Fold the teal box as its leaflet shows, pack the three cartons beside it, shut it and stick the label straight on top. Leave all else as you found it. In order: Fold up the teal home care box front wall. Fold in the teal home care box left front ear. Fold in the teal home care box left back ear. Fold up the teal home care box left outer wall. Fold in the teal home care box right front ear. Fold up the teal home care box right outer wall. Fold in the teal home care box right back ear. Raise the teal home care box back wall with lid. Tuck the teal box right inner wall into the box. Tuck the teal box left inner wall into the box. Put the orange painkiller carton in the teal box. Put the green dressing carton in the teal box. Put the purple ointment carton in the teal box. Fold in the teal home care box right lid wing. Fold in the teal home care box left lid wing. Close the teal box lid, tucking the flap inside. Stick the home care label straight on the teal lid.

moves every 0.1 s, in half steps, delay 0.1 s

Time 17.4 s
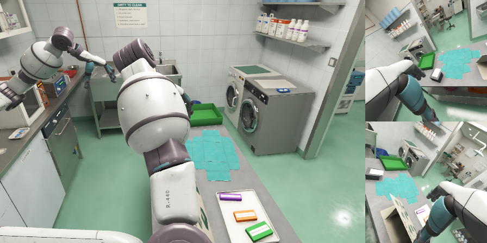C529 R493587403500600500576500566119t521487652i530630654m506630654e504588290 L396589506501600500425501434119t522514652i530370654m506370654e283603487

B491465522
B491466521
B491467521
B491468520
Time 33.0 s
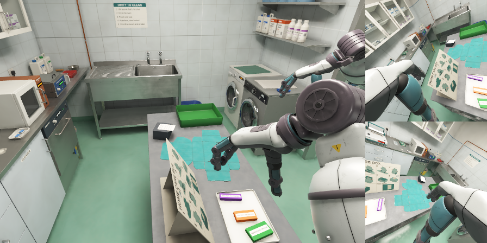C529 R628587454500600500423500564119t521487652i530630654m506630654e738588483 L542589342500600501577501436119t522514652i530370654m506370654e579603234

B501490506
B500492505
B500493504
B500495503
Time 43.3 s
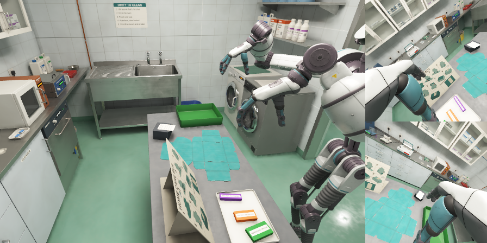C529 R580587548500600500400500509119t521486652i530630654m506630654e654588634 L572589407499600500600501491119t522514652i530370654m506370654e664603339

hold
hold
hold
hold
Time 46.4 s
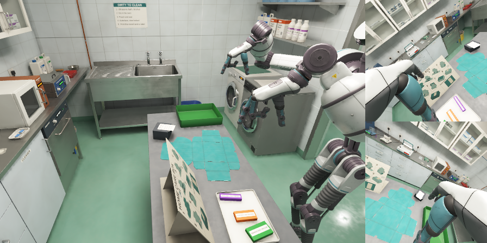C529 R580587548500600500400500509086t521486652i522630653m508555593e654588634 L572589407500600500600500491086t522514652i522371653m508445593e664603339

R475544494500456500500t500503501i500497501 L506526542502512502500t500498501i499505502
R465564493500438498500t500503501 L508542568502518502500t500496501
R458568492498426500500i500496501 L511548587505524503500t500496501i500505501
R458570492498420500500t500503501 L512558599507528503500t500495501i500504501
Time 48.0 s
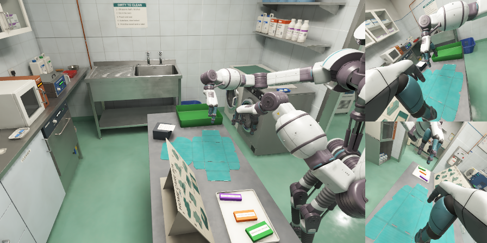C529 R550661540501600500498500400065t521500653i521615654m508555593e645623614 L582641482498599515572512431058t522495653i522389655m508446593e652639364

R483608496t501506501i501493501m500500498 L508606555t500495500i500509496
R487584496t500504500i500498500m501500500 L507608549t500494499i500509493
R492558497t500504500i500496500m501500500 L507610548t500496499i500503497
R496528499t500507500i500493500m500500498 L507606546t500495496i500502495
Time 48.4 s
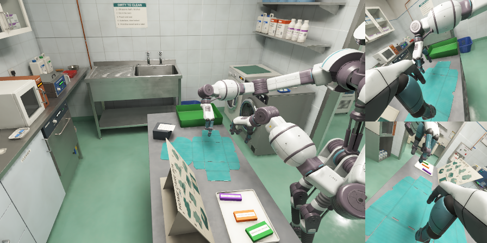C529 R547683539501600500498500400058t521504653i521610655m509554592e645633608 L584668496498599516570512430045t522488653i522400650m508446593e656654374

Rt500500499i500501500m499500501 L506598542t500495492i501504492
Rt500499500 L505576534
Rm500500502 L503552522i502504492
L501526510t501496492
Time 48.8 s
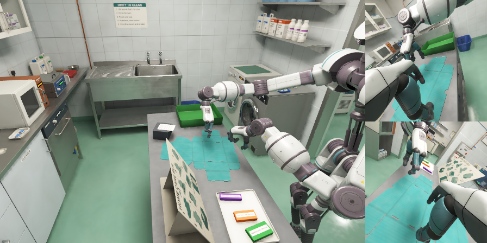C529 R547684539500600500498500400057t521505653i521611655m508554593e646633607 L585685503498599516570513430038t522483645i523404641m508446593e660662380

Ri500501500 Lt501496497i500502500m500500499
Lt501493497i500505500m500500496
Lt501499497i500500499m500500499
R500504500 L500504500t500499499i500501499
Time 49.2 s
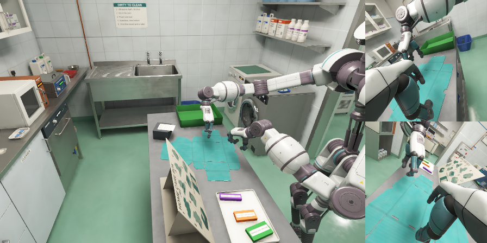C529 R547684539500600500498500400058t521504653i521611655m509554593e646633607 L585686503498599516570513430031t523478641i524408640m508445591e661663380

R500522500 L504520499t500497499i500502499m500500498
R502546500e503512495 L508538499t500501499i500499500m500500501
R504566499e505520493 L512560496t501501497i500498499
R502570500e506524489 L512570496502500500500
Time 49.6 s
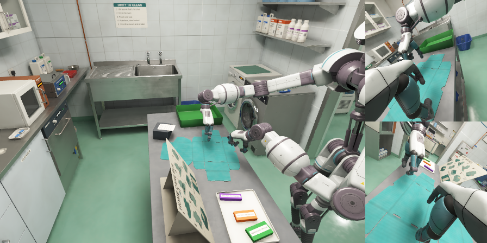C529 R547692539501600500498500400058t521504653i521611655m509554593e646635607 L586692503498599516570513430029t523477639i524408639m508446591e663664380

R504566499 L510566497
R502552498 L506552497
R500540498 L502540500
R500538498 L500536500
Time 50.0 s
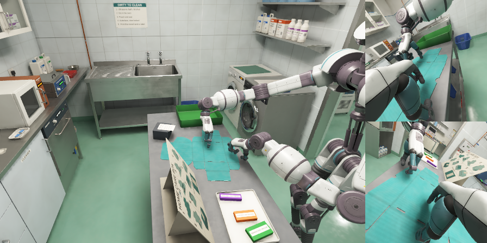C529 R548705539500600500498500400059t521504653i521611655m509554593e647641603 L588706502498599516570513430032t524478637i524406638m508446592e669669380

R500526502 L500522502
hold
hold
hold
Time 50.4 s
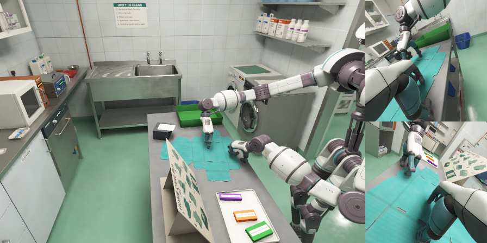C529 R548705539500600500498500400059t521503653i521611654m509554593e647641602 L589708502498599516570513430031t523477636i524406638m508446592e670669380

R500530502 L488504502
R498534502 L480502501t501502502
R498536502t501502500i501501500 L476502501t500502502
Ri501502500 L476504501t499502502
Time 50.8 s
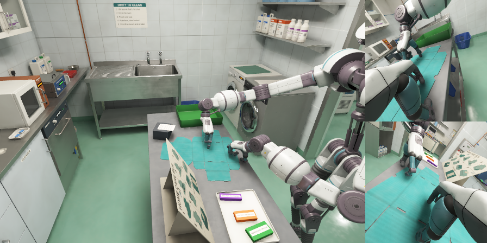C529 R548705539500600500498500400059t521503653i521611654m509554593e647641602 L587708502498599516570513430032t525478636i524406638m508446592e669669381

L480504503
Rt501503501 Lt498502502
Ri501502501
hold
Rt501504501 Lt498501502
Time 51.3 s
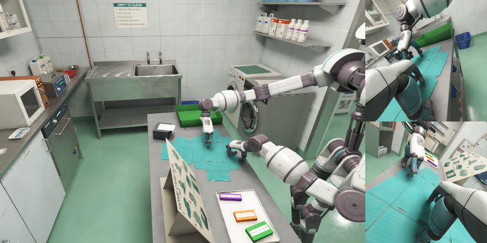C529 R548705539500600500498500400059t521503653i521611655m509554593e647641602 L586708503499599516570512430033t525479636i524406638m508446592e668669382

hold
Rt502504501 Lt497501501
Rt501504500i501500500m500500499 L488506498t497501501
Rt501507500i501496500m500500497 L486504498
R500536502t501509500i501493500m500499496 L486504498
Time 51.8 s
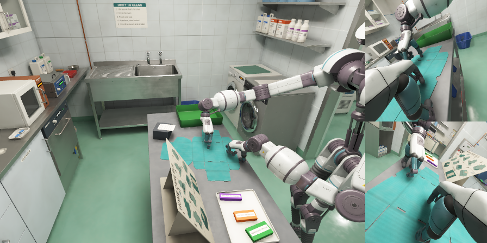C529 R548705539500600500498500400059t521504653i521611655m509555592e647641602 L585708503498599516570512430033t525479637i524406638m508446592e667669382

Rm500500496
Rt500507501i500494501m500500496 Lt496500501
Rt500505501i500496501m500500496 L490506499500502500500
Ri500497501m500500496 Lt495499500
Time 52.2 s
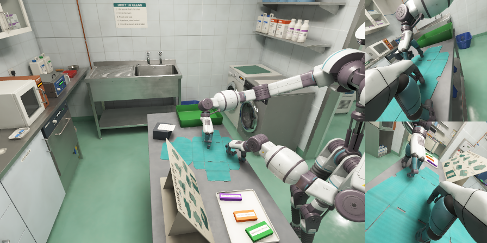C529 R548705539500600500498500400059t521503653i521611655m509554587e647641603 L585708503499599516570512430034t525480637i524406638m508446592e667669382

Rt501504500i501498500m500500498 Lt495498500
Ri501497500 L490504497
Rt501506500i501496500 L486496498t495498500
Rt501505501i501497501 L482486499
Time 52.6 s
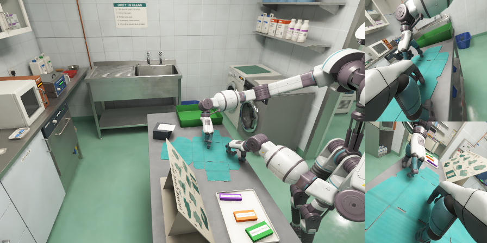C529 R548705539500600500498500400059t522503653i521611654m509554585e647641603 L585707503499599516570512430034t523480638i524406638m508446592e667669382

Rt500504501 L482478499t496497499
Ri501498501m500500501 L480472501t496496498
Rt499503500i501499500m500500503 L474466502t497495497
Ri501498500 L470464502t499497498
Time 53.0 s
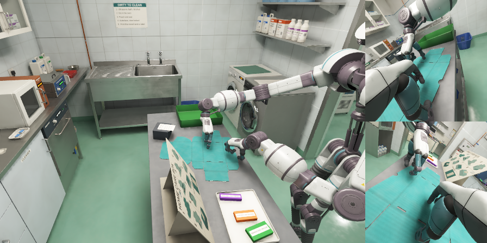C529 R547705539499600500497500400059t522504653i520611655m509554586e647641603 L581701503498599516570513430031t520477637i524406638m508446592e664667382

Rt499504500i501497500 L470468500t503500499
Rt499503500 L466474501t503502500
Ri501498501 L460478502
L456488502
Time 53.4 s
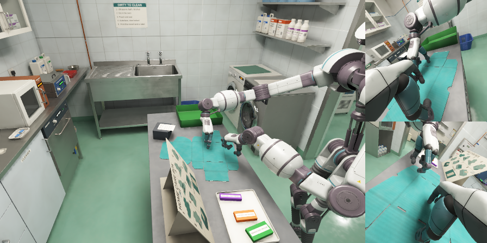C529 R547705539500600500497500400059t522504653i520611654m509554588e647641603 L576695503498599516570513430032t523478636i524406638m508446592e660664383

Rt499502501i502499501m500500501 L454500503
Rm500500502 L456514502
L452520501e480492513
Rm500500502 L447520499
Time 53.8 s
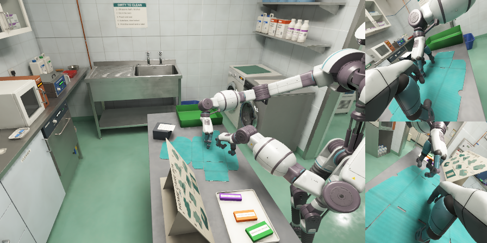C529 R547705539500600500497500400059t522504653i520611655m509554589e647641603 L566695503499599516570512430032t523479636i524406638m508446592e653662387

Rt499504500i501497500m500500501 L448522501
Rt499506500i501495500m500500498 L456522504
Rm500500496 L474516502
Rt499505501i502496501
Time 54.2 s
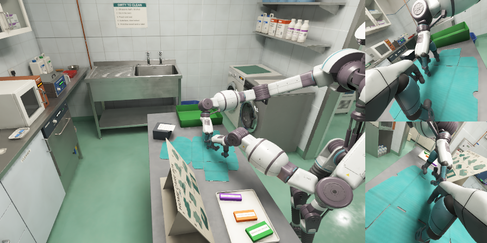C529 R547705539500600501497501400059t522504653i520611654m509554588e647641603 L557699503499599516570512430032t523479636i524406638m508446592e650661391

Rt499504500i502497501m500500497 L496504501
Rt499503500i502498501m500500499
Rm500500501
Rt499502500m500500502
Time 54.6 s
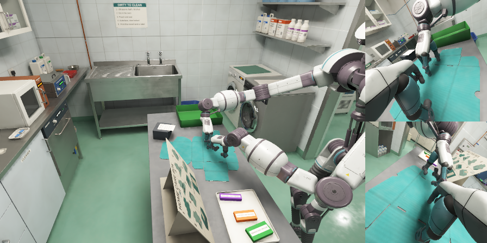C529 R547705539500600500497500400059t522504653i520611654m509554586e647641603 L557699503498599516570513430032t523479636i524406638m508446592e650661391

Ri501499500m500500503 L494506501
Rm500500503 L492508501
hold
Rm500500502
hold
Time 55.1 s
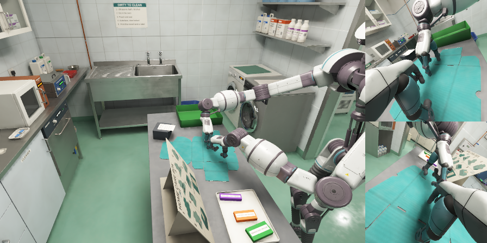C529 R547705539500600500497500400059t522504653i520612654m509554590e647641603 L557699503498599516570513430032t523479636i524406638m508446592e650661391

Rt499501501
Rm500500501 L498506502
L512502500
Rt499501500 L532498499
L557492500
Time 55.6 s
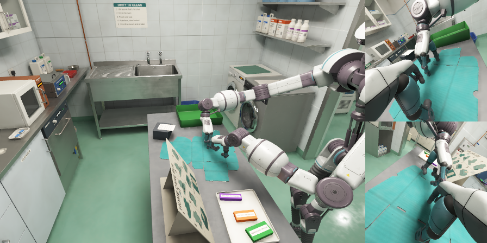C529 R547705539500600501497501400059t522504653i520611654m509554591e647641603 L560698503498599516570513430032t523479636i524406638m508446592e652662389

L577488501
L585486500
L583488498
L565492501
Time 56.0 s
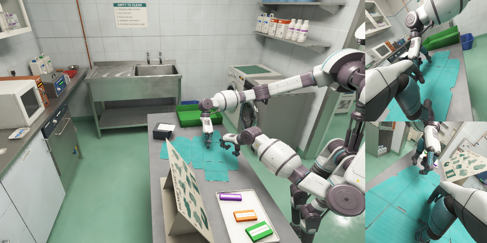C529 R547705539500600501497501400059t522503653i520611654m509554591e647641603 L579695503498599516570513430032t523479636i524406638m508446592e661664382

L542494500
L518498501
L502502502
hold
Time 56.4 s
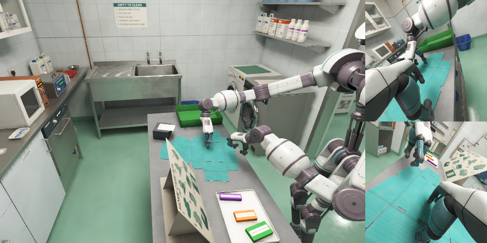C529 R547705539500600501497501400059t522503653i520611654m509554591e647641603 L585694503498599516570513430032t523479636i524406638m508446592e663665380

hold
L498524498
L501542496500502500500
L501556496500504500500
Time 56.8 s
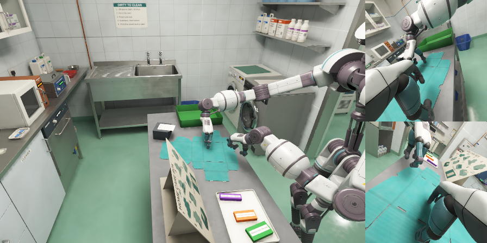C529 R547705539500600501497501400059t522504653i520611654m509554591e647641603 L586698502498599516569513429033t523479636i524406638m508446592e665666379

L499558494500504500500
L499554496
L498542500
L496522503
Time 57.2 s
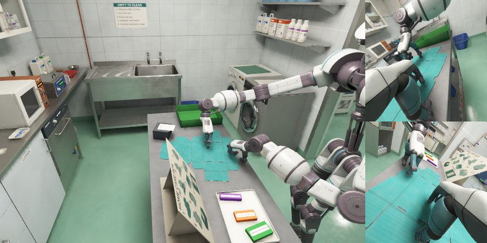C529 R547705539500600501497501400059t522504653i520611654m509554591e647641603 L587707501498599516568513428033t523479636i524406638m508446592e668667379

L496510501t501500501
hold
hold
R503538504 L488508502t501501502
R503542504 L482506503
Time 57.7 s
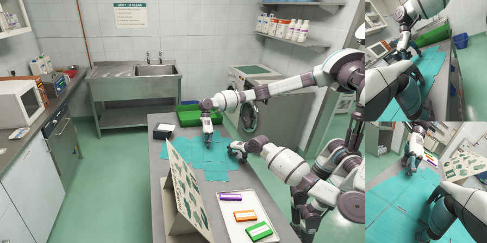C529 R547705539499600501497501400059t522503653i520611654m509554591e647641603 L587708501498599516568513428031t524477635i524406638m508446592e668668379

L478508503
L478510503
L482510503t498501501
Lt498501502
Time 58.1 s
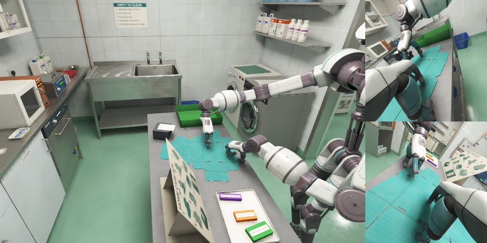C529 R547705539499600501497501400059t522503653i520611654m509554591e647641602 L584708502499599516568512428033t526479636i524406638m508446592e666667381

Lt497501502
hold
Lt496500501
hold
Lt496500501
L488510500t496500501
L486508500t495500501
L486508500
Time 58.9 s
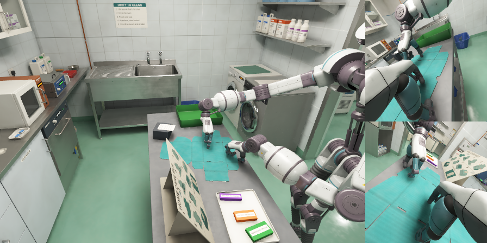C529 R548705539499600501497501400059t522503653i519611654m509554591e647641602 L584708502499599516568512428033t526479637i524406638m508446592e666667381

Lt494499501
hold
Lt493498500
L488510500500502500500
Lt493497500
Lt493497500
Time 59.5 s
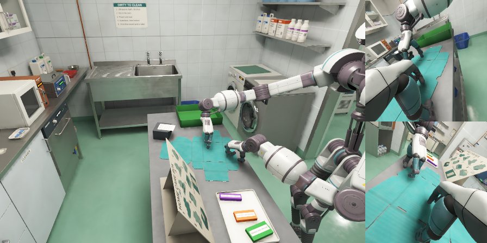C529 R548705539499600501497501400059t522503653i519611654m509554591e647641603 L583708502499599516568512428034t525480637i524406638m508446592e665667381

L488508498
L486500498t493496499
L484490500t493496499
L482480501
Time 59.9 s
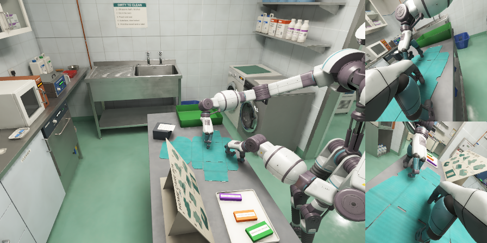C529 R547705538499600501497501400059t523503653i519611654m509554591e647641603 L583707502499599516568512428034t523480638i524406638m508446592e665667381

L478472501t495495498
L472468504
L468466505t496494497
L468472505t503500499
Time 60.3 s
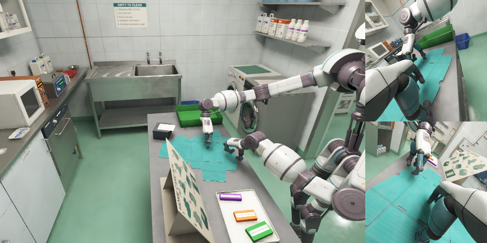C529 R547705538499600501497501400059t523503653i519612654m509554591e647641603 L579700502498599516568513428030t518476637i524406638m508446592e661664381

L466474503t505502500
L460482502t505503501
L456488502
L456502504
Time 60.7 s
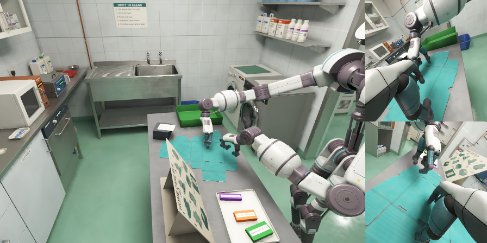C529 R547705538499600501497501400059t523504653i519612654m509554591e647641603 L572695502499599516568513428031t523478636i524406638m508446592e656662384

L454512505
L450520505
L446522504e479492519
L448522503
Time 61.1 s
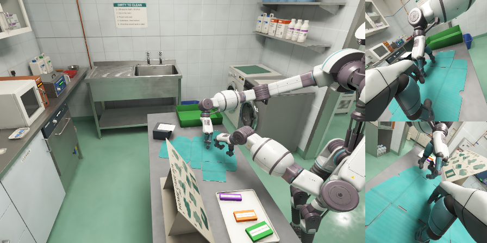C529 R547705538499600501497501400059t523504653i519612654m509554591e647641603 L562696503499599516568512428032t523478637i524406638m508446592e651660388

L456522502
L474518502
hold
hold
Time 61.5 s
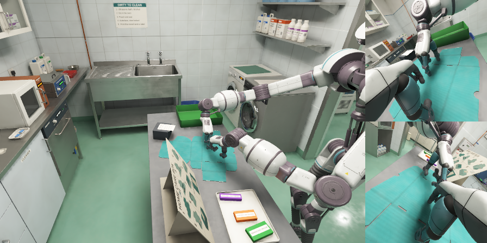C529 R547705538499600501497501400059t523504653i519612654m509554591e647641602 L556699503499599516568512428032t523478637i524406638m508446592e649660391

hold
L512500500
L534496499
L560492497
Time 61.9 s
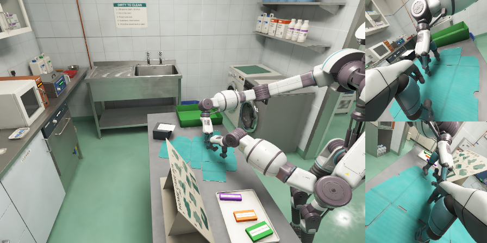C529 R547705538499600501497501400059t523504653i519612654m509554591e647641602 L558699503499599516568513428032t523478637i524406638m508446592e651661389

L578490497
L585488498
L581488498
L563492499
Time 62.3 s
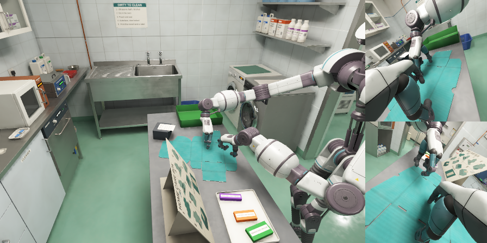C529 R547705538499600501497501400059t523504653i519612654m509554591e647641602 L576695502498599516568513428032t523478637i524406638m508446592e660663381

L540496500
L516500500
hold
hold
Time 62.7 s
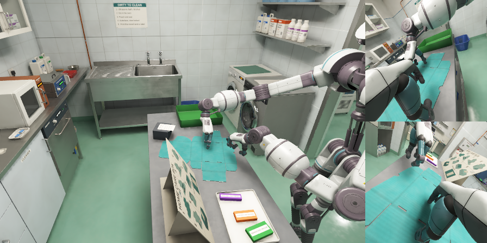C529 R547705538499600501497501400059t523504653i519612654m509554591e647641602 L584694501498599516568513428032t523478637i524406638m508446592e663663379

hold
L498524498500502500500
L497542494500504500500
L497556492500506498500
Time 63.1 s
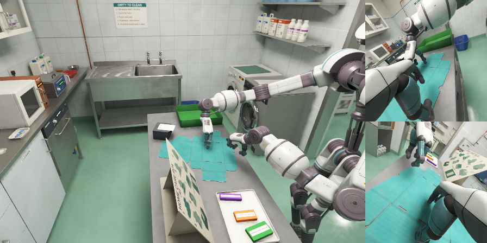C529 R547705539499600501497501400059t523504653i519612654m509554591e647641602 L584697501498599516567513427032t523478637i524406638m508446592e664664378

L497560494500506498500
L497554496
L496540501
L494522501
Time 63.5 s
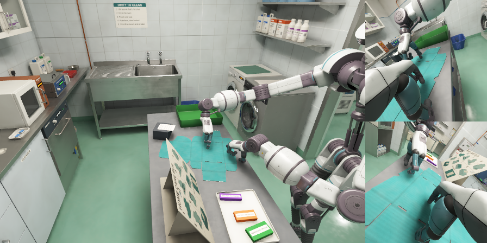C529 R547705538499600501497501400059t523504653i519612654m509554591e647641602 L585707499500599516565512425032t523478637i524406638m508446592e666665378

L496510501500500500500
hold
L496510503t500501501
L494510503
L488508502
